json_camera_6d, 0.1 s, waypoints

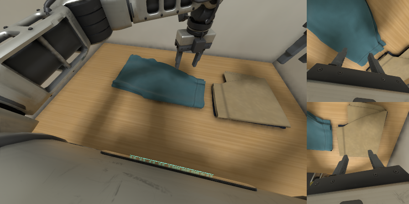R 416 -129 300, 0 54 84, 100 -6 4, 60. L 133 -154 418, 0 53 85, 98 -15 10, 64. Base. Head 12 57. Camera 412, 0 -54 -84
{"right": {"position": [0.416, -0.129, 0.300], "rotation": [-0.078, -0.840, 0.537, 0.997, -0.064, 0.044], "gripper": 0.060}, "left": {"position": [0.133, -0.154, 0.418], "rotation": [-0.179, -0.835, 0.520, 0.984, -0.150, 0.098], "gripper": 0.064}, "base": [0.000, 0.000, 0.000], "head": [0.203, 0.998]}

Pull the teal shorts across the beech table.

{"right": {"position": [0.418, -0.126, 0.297], "rotation": [0.018, -0.843, 0.538, 1.000, 0.016, -0.008], "gripper": 0.063}, "left": {"position": [0.159, -0.140, 0.416], "rotation": [-0.050, -0.842, 0.538, 0.998, -0.055, 0.007], "gripper": 0.064}, "base": [0.000, 0.000, 0.000], "head": [0.213, 0.990]}
